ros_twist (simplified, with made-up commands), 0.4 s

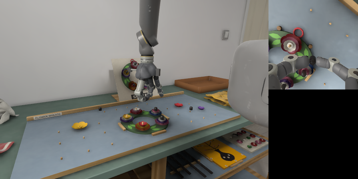R 618 -123 81, 0 0 -100, 34 -94 0, 11, tips 0 -20 158, 30 106 170, 0 15 160, -30 111 168. Base. Camera 79 352 327, 77 -58 -27, -60 -80 0

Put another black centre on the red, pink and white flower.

twist: {linear: {x: -0.011, y: 0.133, z: -0.028}, angular: {x: 0.00, y: 0.00, z: 0.00}}
gripper: {position: 0.000}
thumb: {thumb_x: 0.000, thumb_y: 0.000, thumb_z: 0.000}
index: {index_x: 0.000, index_y: 0.000, index_z: 0.000}
middle: {middle_x: 0.000, middle_y: 0.000, middle_z: 0.000}
ring: {ring_x: 0.000, ring_y: 0.000, ring_z: 0.000}
cmd_vel: {linear: {x: 0.000, y: 0.000}, angular: {z: 0.000}}
